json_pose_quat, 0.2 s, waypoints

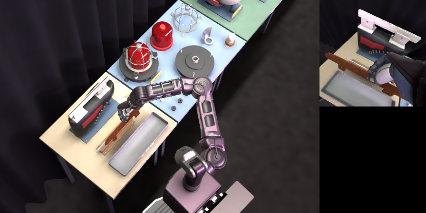R 502 -57 222, -35 29 -89, 94 13 -33, 0, tips 12 33 104, 19 44 105, 5 44 105, -8 35 47, -18 34 43. Base. Camera -134 424 1922, 30 -34 -89, -69 -72 4
{"arm": {"position": [0.502, -0.057, 0.222], "rotation": [0.235, -0.658, -0.715, 0.011], "gripper": 0.000, "thumb": [0.012, 0.033, 0.104], "index": [0.019, 0.044, 0.105], "middle": [0.005, 0.044, 0.105], "ring": [-0.008, 0.035, 0.047], "little": [-0.018, 0.034, 0.043]}, "base": [0.000, 0.000, 0.000]}

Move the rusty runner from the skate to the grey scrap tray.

{"arm": {"position": [0.439, -0.079, 0.152], "rotation": [0.307, -0.657, -0.682, 0.099], "thumb": [0.015, 0.046, 0.099], "index": [0.019, 0.037, 0.103], "middle": [0.005, 0.038, 0.102], "little": [-0.018, 0.035, 0.042]}}
